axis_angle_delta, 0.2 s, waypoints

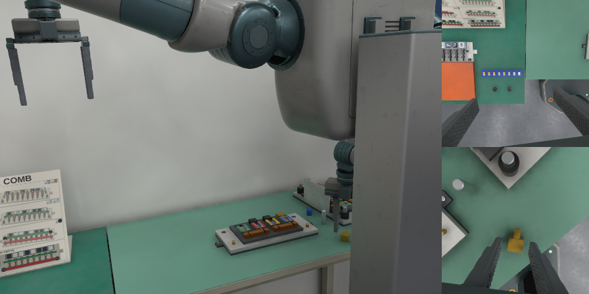R 261 -248 40, 1 0 -100, -85 -52 -1, 46. L 400 528 535, 0 0 -100, 0 -100 0, 128. Base. Camera -500 593 608, 86 -45 -25, -48 -88 -5

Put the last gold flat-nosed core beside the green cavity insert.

right position: -0.1 0.0 -1.3; rotation: 0.87 0.06 0.50 0.1
left position: 0.0 0.0 0.0; rotation: 0.08 1.00 -0.03 0.1
base: 0.0 0.0 0.0
